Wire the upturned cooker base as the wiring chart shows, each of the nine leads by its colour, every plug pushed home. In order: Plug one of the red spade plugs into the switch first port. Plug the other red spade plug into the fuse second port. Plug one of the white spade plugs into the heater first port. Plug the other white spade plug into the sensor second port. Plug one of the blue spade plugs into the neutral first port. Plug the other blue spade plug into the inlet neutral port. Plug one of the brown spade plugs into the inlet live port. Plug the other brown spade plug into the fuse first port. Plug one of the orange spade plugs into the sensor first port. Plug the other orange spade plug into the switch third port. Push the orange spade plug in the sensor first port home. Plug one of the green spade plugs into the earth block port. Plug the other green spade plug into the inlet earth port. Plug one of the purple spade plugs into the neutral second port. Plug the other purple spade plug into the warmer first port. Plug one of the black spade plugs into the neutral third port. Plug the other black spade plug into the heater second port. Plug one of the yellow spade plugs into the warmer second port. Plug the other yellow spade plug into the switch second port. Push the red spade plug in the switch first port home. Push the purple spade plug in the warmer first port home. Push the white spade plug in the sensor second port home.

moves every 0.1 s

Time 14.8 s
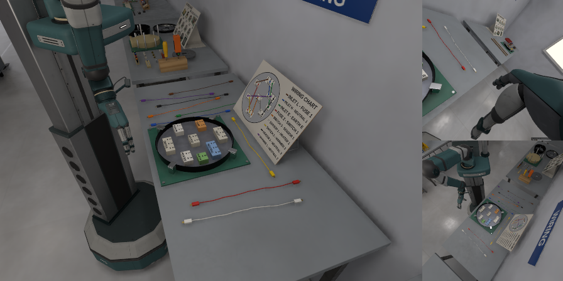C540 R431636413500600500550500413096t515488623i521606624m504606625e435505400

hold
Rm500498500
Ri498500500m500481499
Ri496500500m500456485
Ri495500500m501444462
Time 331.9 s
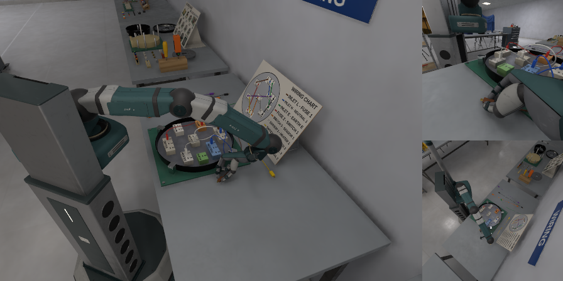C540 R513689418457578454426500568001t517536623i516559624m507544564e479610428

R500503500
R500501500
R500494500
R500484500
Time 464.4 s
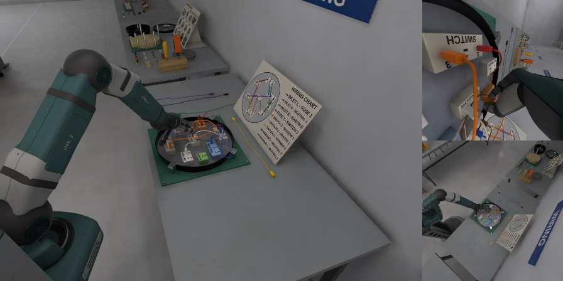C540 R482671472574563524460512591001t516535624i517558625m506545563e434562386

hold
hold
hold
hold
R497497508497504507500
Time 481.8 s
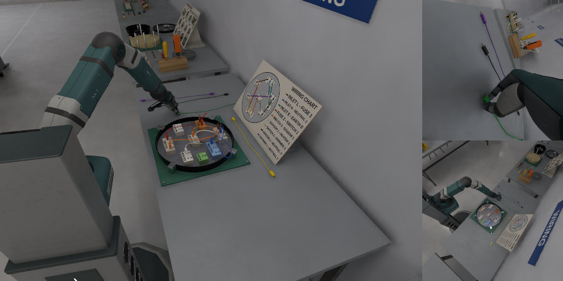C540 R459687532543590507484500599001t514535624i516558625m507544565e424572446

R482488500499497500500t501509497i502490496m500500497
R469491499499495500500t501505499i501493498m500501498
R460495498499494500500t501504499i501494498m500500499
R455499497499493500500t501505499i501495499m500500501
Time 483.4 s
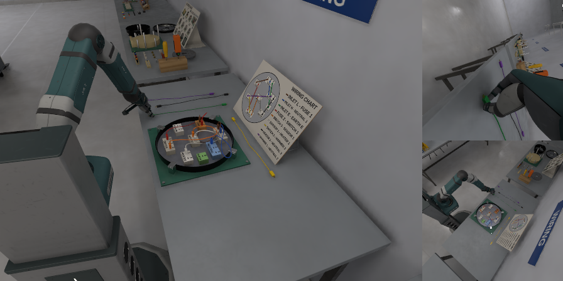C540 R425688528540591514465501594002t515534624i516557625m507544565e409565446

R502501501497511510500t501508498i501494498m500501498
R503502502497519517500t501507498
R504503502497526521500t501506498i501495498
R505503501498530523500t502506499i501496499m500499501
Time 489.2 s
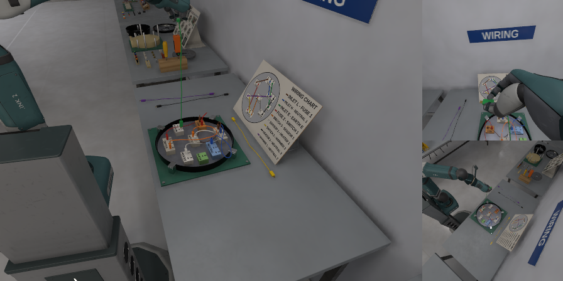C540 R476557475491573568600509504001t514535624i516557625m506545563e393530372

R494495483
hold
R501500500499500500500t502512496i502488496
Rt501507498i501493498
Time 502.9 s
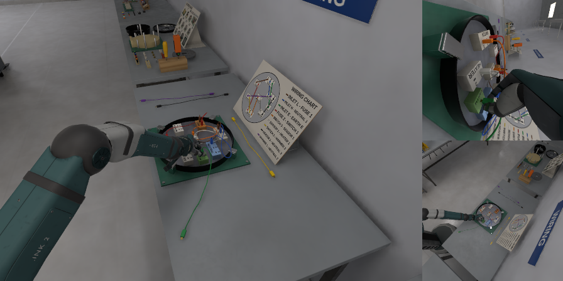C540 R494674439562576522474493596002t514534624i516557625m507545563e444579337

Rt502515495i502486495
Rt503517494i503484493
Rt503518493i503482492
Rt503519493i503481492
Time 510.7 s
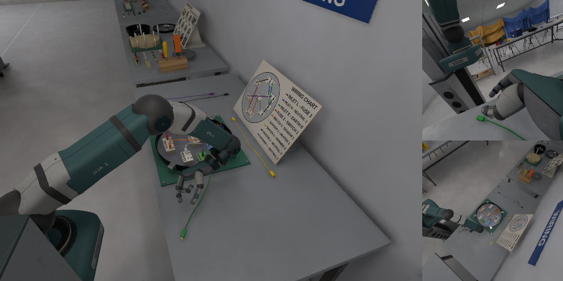C540 R484670374482548414402502521014t515527625i515567626m506544574e468585376

R501539468497508504500
R499536477499506502500
R498528487
R498519493500501500500
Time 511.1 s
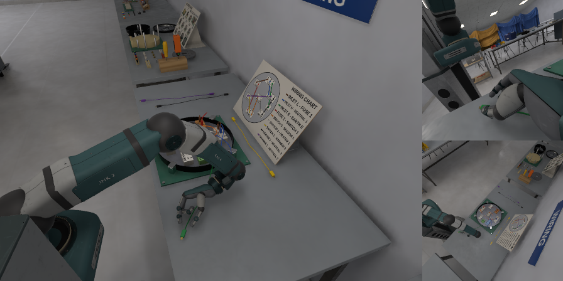C540 R483684365474545415404500529014t515527625i515567626m506544574e475595372

R498509498
R499503499
R500500500
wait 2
R498502495500501500500t500504499i500496499
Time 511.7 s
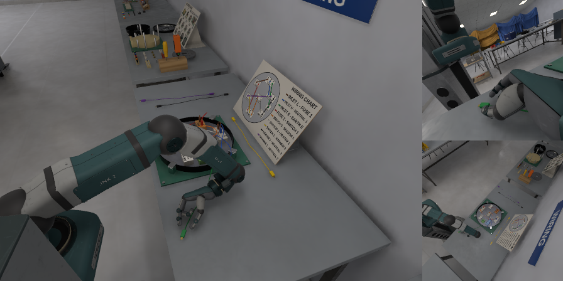C540 R483685365474545415404500529014t515527625i515567626m506544574e476597371

R497504489500502500500t501508498i501491498m500500498
R496506486501503500500t500504499i500496499m500499500
R497508488501503499500t501507498i501493498m500500498
R498510493t501510497i501490497m500500497
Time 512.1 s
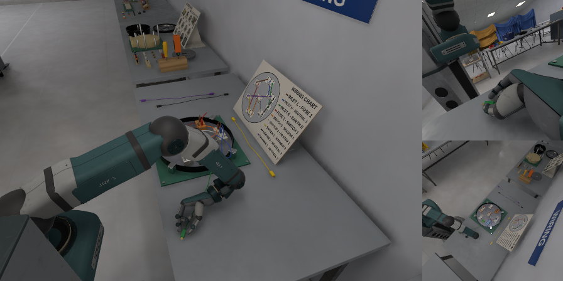C540 R481688360471546416405500532004t515533623i516561624m506543573e477596369

R499510498t500498501i500501501m500500501
Rt499494502i499506502m500500502
Rt498493502i499507502
R499504500500500500500t497494502i498509502m500500501
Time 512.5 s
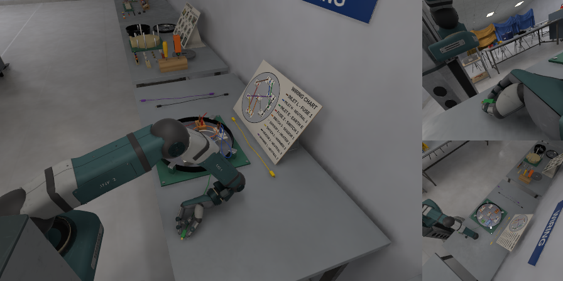C540 R481689360471546416406500533004t518532624i517559624m506544574e478598369

Rt496494501i497510502
Ri497511502
Rt496504500i498503502
Rt497505500i499501502
hold
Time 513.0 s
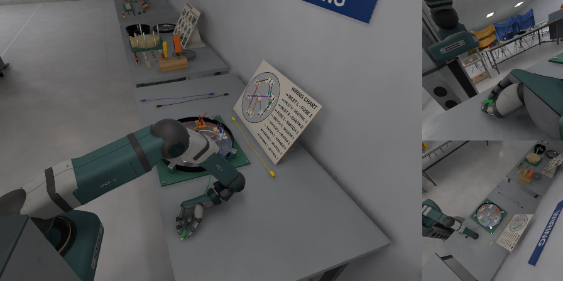C540 R481689360471545416406500533005t518531625i516558625m506543574e478598369

Rt497505500i499500501
Rt498506498i500498499
R499504499t498510497i500494498m500500497
Rt499513495i501491496
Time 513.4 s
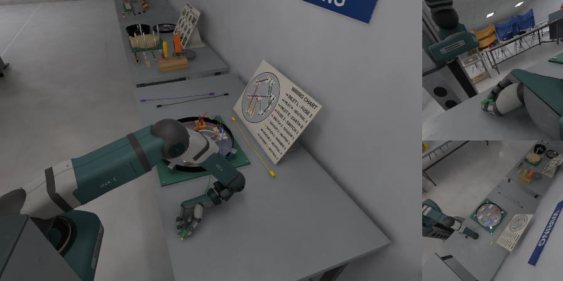C540 R481689360471545416406500533002t518533625i517557625m506543574e478598369

Rm500500497
Rt499512496i501490496m500500497
Ri501490497m500500497
hold
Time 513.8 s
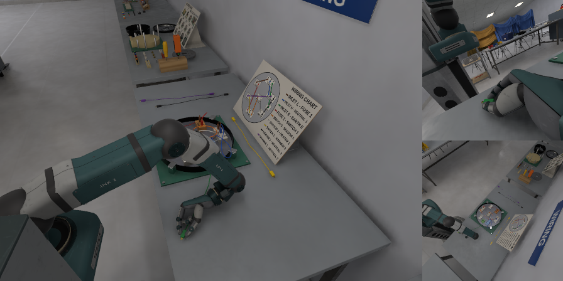C540 R481689360471545416406500533001t518535624i517558625m506544569e478598369

Rt499513496i501489496m500500497
R500502500i501488496m500500497
R500500500t499514496m500500497
R500493501i502487496m500500497
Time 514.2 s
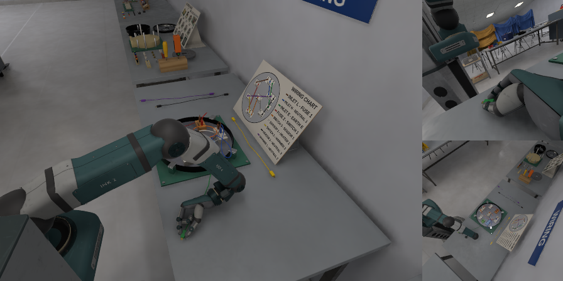C540 R481689360470545416406500533001t517535624i516558625m506544566e478598368

R500485503
R502477512501497498500t500511497i502488496m500501498
R504474522502494497500t500507498i501492497m500501498
R506476535503492495500t500505498i501494498m500501499
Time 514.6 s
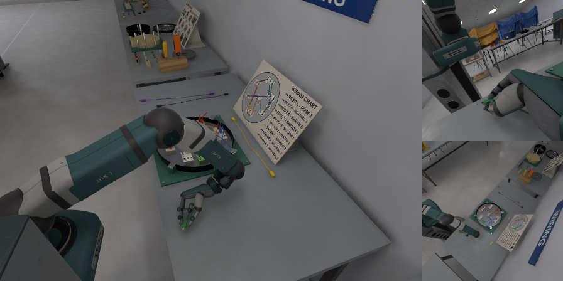C540 R483680366477548416404502528002t516534625i516558625m507545563e475591370

R507479544504490494500
R506482547504491492500t501507498m500500501
R504482543502494489500
R504484533499502480500t501509498i501492498
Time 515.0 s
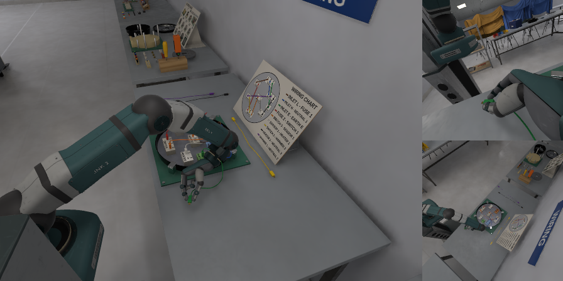C540 R486672384493553416403515518002t516534624i516558625m507545564e467587379

R506484524498511472500t501507498i501494498m500500499
R508485519498518467500
R509486518498522466500m499500500
R511488520500525467500t500508498i501492497
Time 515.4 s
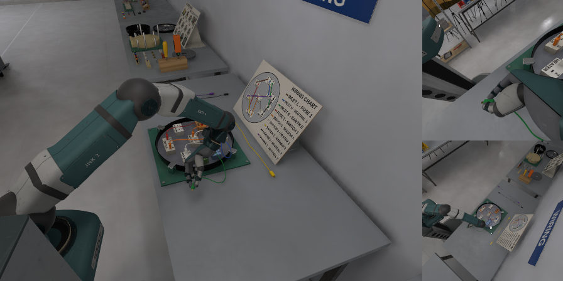C540 R489666393495552415428557539002t517534624i516558625m506545563e462576378

R512489523502527469500t500510497i501491496
R514489526504528470500t501511497i502489496m501500499
R515489528505530472500t501513496i502488496
R517490530507531474500t501515495i502487495
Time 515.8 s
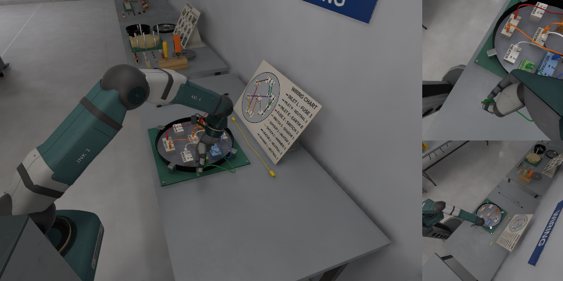C540 R494662405485561422477575562002t517534624i516557625m507545563e457567375

R518490532510532476500i502487495
R520490534512533477500
R521490535514533479500
R522490537516533481500
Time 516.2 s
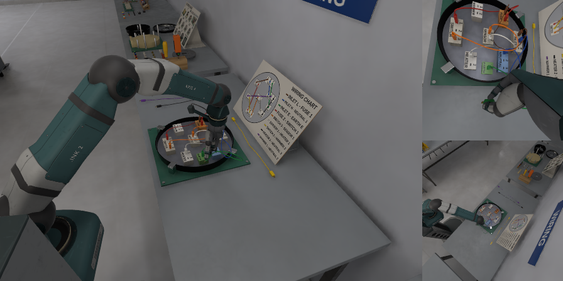C540 R502659420474579444532562572001t517535624i516557625m507545563e453561372

R523490539518534483500
R523493540521534486500
R523497540523533488500
R523500540525532490500
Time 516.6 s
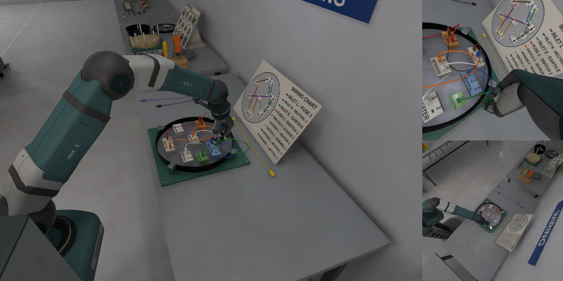C540 R511657438473595483573532560001t517535624i516557625m507545563e451558371

R523503539527531492500
R522505537529529494500
R522506536531528495500
R521509533532527497500
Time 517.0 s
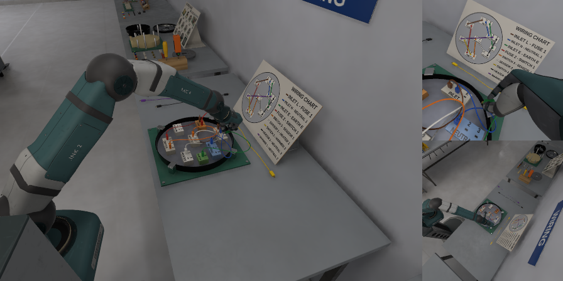C540 R521658455483593532595506532001t517535624i516557625m507545563e452560373

R519514530534525500500
R516520525532521501500
R513525520529517501500t502514496
R508532512520510501500
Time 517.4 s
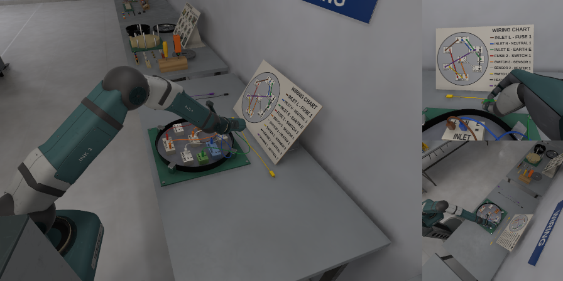C540 R528665467496571570600500506001t517535624i516557625m507545563e456569378

R504536504510505500500
R501531500t501512496i502489496
R500521499501501500500t501510497i502490497
R500511499t500506498i501495498
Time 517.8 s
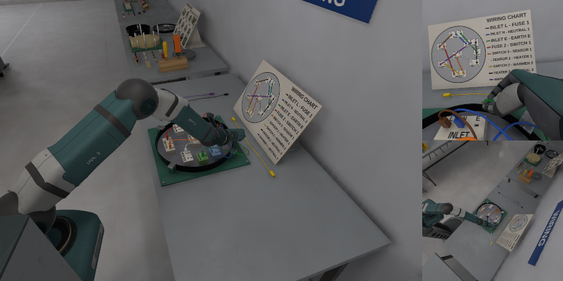C540 R528676468497567574600500503002t517535625i516558625m507545563e459578382

Rm500500501
hold
hold
hold
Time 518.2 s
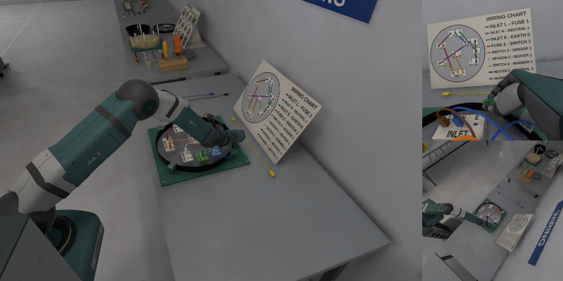C540 R528676467498567574600500503002t517534624i516558625m507545563e459579382

hold
hold
hold
R500503500500500499500
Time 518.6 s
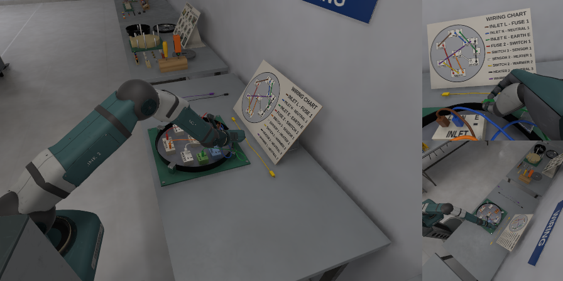C540 R528676467498567574600500503002t517534624i516558625m507545563e459579382

R500506500500499498500t499504499i500496499m499500502
R500507500t499503499i500497499
R500505500m500499503
R500505500
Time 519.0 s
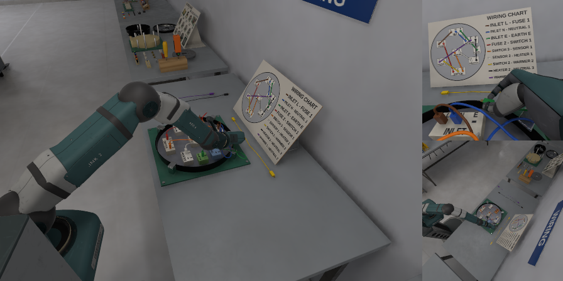C540 R528679467498567574600498504002t517534624i516558625m506544566e460581383

R500505500m500499502
hold
hold
hold
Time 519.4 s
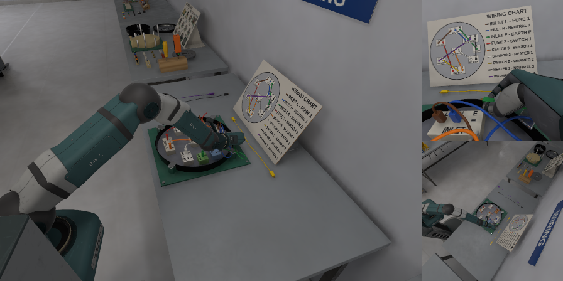C540 R528680467498567574600499504002t517534624i516558625m506543567e460581383

hold
hold
R500493500t501505499i501495499
R499483500500499499500i501494499m500501500
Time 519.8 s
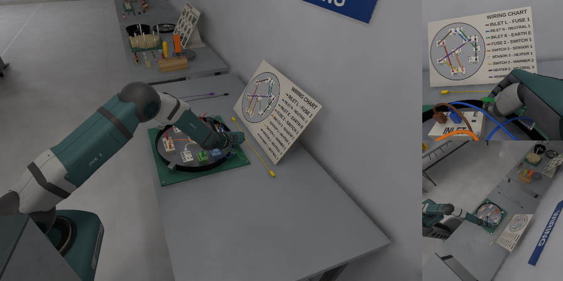C540 R528678467498567574600498504002t517534624i516558625m506543567e460581383

R494469502497496496500t501506499m500501499
R486459504492491492500i501493498m500501498
R477455506487485487500t500507498
R469460507483481483500t500506498
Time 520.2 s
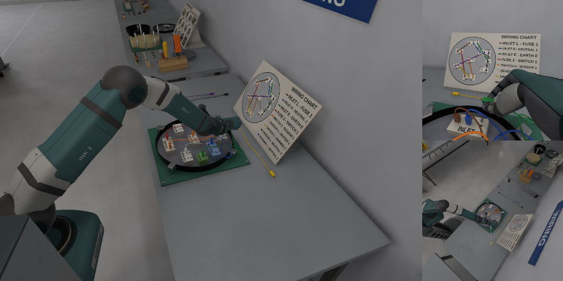C540 R522662468498577564597486520002t517534625i516558625m506545565e454569379

R465473508481477480500t500508498i501492498m500500498
R463486508479475478500t500509498i501491497
R463494507479474477500t501511497i502490496
R464495505480474477500t501509497i502491497m500500499
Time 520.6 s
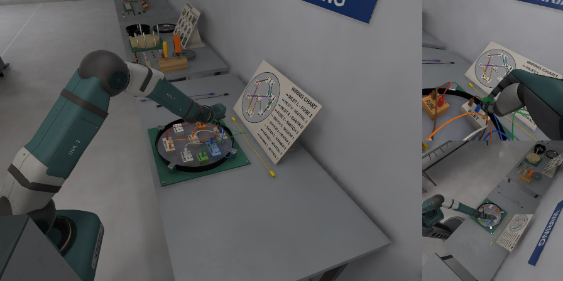C540 R508657470507591540576469558002t517534625i516557625m506545564e446560378

R465496504481474476500t501511496i502490496
R466496503481474476500t501509497i501492497
R467497502481473476500t500507498i500493497
R468497502482473475500i500494498
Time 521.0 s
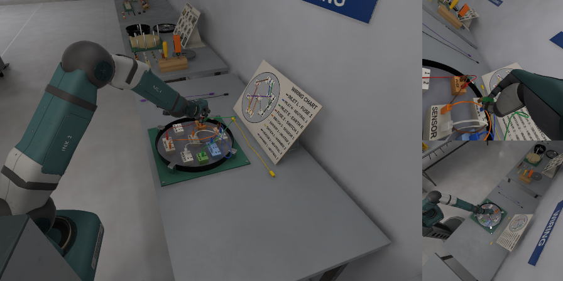C540 R495656470528594521537470588002t517534624i516558625m506545563e439555377

R470498502483473475500t500506498
R471498501483473475500
R472498501484473475500m500500501
R473498501485474476500
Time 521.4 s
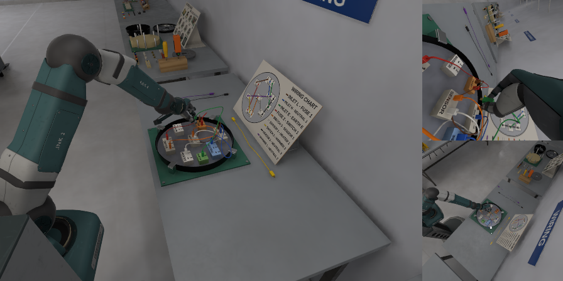C540 R485654470554583516492487599002t517534624i516558625m506545564e433552377

R478500501488478480500
R484499501491484485500
R491500500495491492500
hold
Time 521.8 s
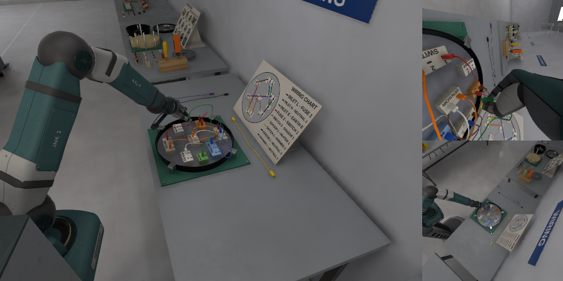C540 R480654470565574519471501596002t517534624i516558625m507545564e430550377

hold
hold
hold
B497500501
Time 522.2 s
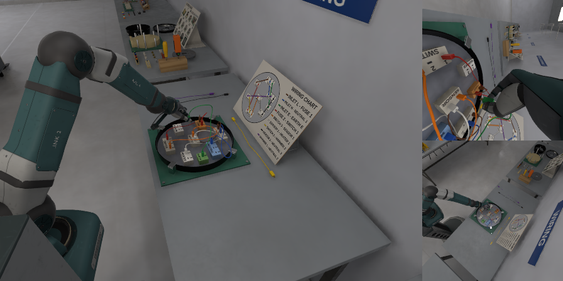C540 R480654470565574519471501596002t517534624i516558625m507545564e430550377

B487500505
B472500511
B457499517
B446499521
